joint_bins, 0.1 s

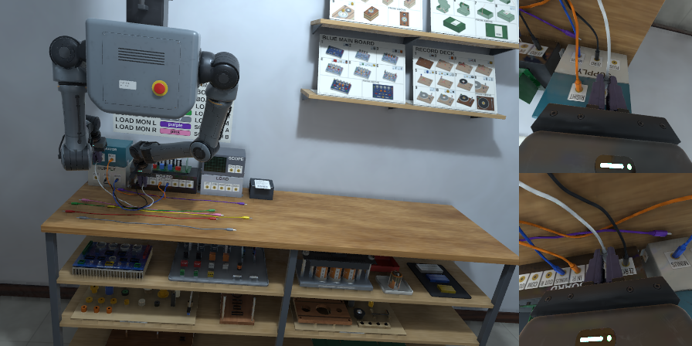R joints 21 -4 -66 66 13 -68 55, 454 92 855, 42 -1 -91, 3 100 0, 10. L joints -8 -3 16 109 -27 -75 9, 459 302 956, 42 -1 -91, 3 100 0, 10. Torso joints 605. Base. Camera -1291 -240 1549, 94 -12 -32, -9 -99 11

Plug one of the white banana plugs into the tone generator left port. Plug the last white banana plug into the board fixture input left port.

129 127 130 126 127 129 127 0 130 129 127 126 129 128 128 0 128 128 128 128
